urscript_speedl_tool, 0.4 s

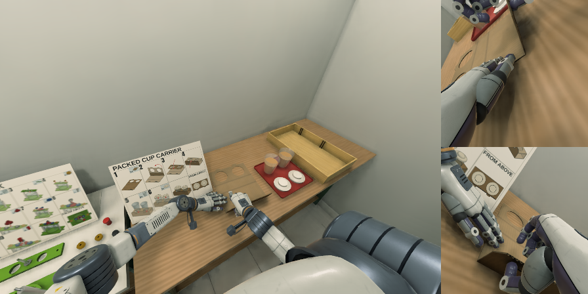R 65 685 361, -13 94 32, -35 -35 87, 20, tips 18 24 104, 16 74 107, 6 44 75, -10 40 66, -22 39 60. L -56 774 373, 12 99 9, -86 15 -49, 31, tips 55 -104 75, 29 -144 97, 7 -155 99, -17 -145 97, -40 -123 85. Base. Camera 1605, 0 65 76, 100 0 0

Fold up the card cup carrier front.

speedl(in_tool([0.000, 0.043, 0.005, 0.28, -0.01, 0.00]), a=5) # right
rq_move(201) # right
set_thumb([-0.001, -0.005, 0.004]) # right
set_index([0.000, 0.000, 0.000]) # right
set_middle([0.000, 0.000, 0.000]) # right
set_ring([0.000, 0.000, 0.000]) # right
set_little([0.000, 0.000, 0.000]) # right
speedl(in_tool([0.000, 0.000, 0.000, 0.00, 0.00, 0.00]), a=5) # left
rq_move(214) # left
set_thumb([0.000, 0.000, 0.000]) # left
set_index([-0.003, 0.005, 0.005]) # left
set_middle([-0.004, 0.000, 0.001]) # left
set_ring([0.000, 0.000, 0.000]) # left
set_little([0.000, 0.000, 0.000]) # left
set_base([0.000, 0.000, 0.000])
